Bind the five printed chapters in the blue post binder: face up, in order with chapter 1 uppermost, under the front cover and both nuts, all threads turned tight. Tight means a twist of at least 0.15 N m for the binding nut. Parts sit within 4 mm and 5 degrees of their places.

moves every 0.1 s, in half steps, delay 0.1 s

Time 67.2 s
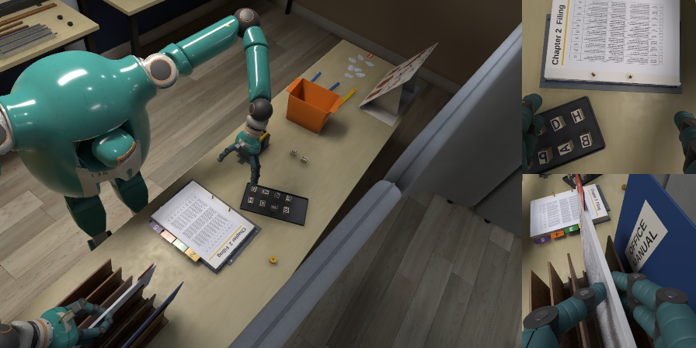C552 R444724312550573547564504424000t500491645i512507646m488508647e359712325 L516745443479593470419500558126t500575645i512426647m488426647e511658525

R566454568511486509500e568466495
R571484588508490508500e560498507
R571498597505494504500
R571498598504498502500
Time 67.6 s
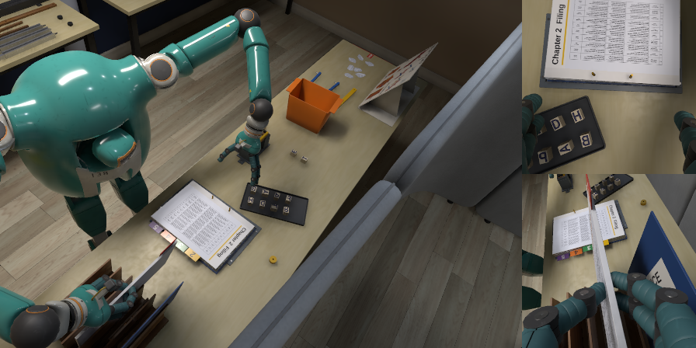C552 R457714327540572557571515431000t500491645i512507646m488508646e373705324 L516745443479593470419500558126t500575645i512426647m488426647e511658525

R571498598502500501500
R571500597
R571500597
R571500597
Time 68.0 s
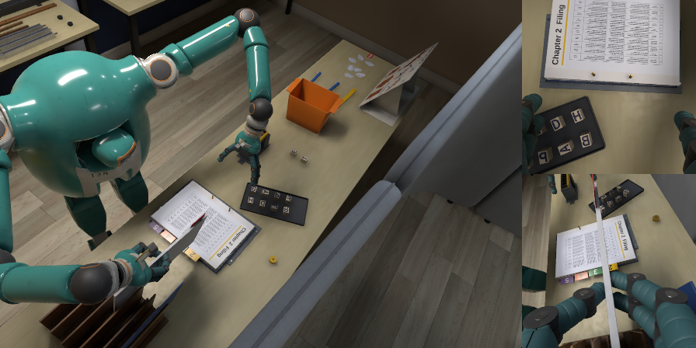C552 R472714348538572558572517432000t500491645i512507646m488508646e385708328 L516745443479593470419500558126t500575645i512426647m488426647e511658525

R571498597502502501500
R567498597504504502500
R551500588508514506500
R531502575513528510500
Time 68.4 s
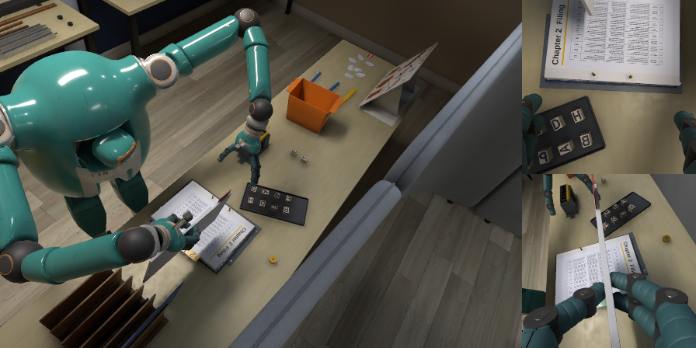C552 R488714370538572558571518432000t500490645i512507646m488507646e399709335 L516745443479593470419500558126t500575645i512426647m488426647e511658525

R500502550515538511500
R476502531518544510500
R463504519519546511500
R460506517522544510500
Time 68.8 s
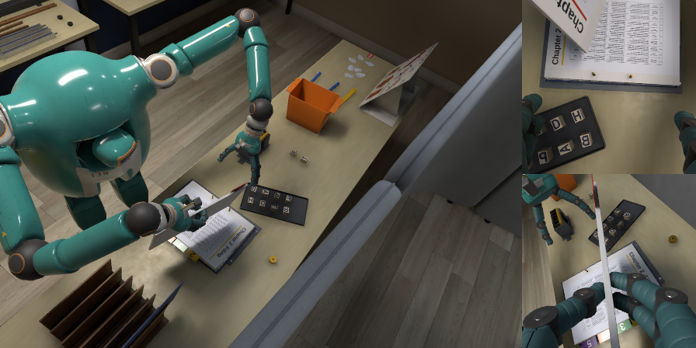C552 R489715382547569555549531419000t500490645i512506646m488508646e398714337 L516745443479593470419500558126t500575645i512426647m488426647e511658525

R456512520525542509500
R454518521528542510500
R452526525534538508500
R452532529537534505500
